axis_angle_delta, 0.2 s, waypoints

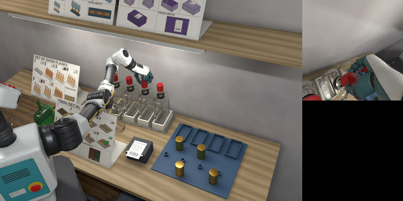R 503 -653 307, 0 0 -100, -25 -97 0, 28, tips 15 25 124, 24 68 125, 6 67 125, -10 42 56, -22 42 51. Base. Camera -814 -246 1328, 72 -24 -65, -38 -92 -8

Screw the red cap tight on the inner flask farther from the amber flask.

position: 0.1 0.0 0.1; rotation: 0.51 0.84 -0.19 0.1; gripper: 1.5; thumb: 0.0 -0.1 0.0; index: 0.0 0.1 0.0; middle: 0.0 0.1 0.0; ring: 0.0 0.0 0.0; little: 0.1 -0.1 0.0
base: 0.0 0.0 0.0
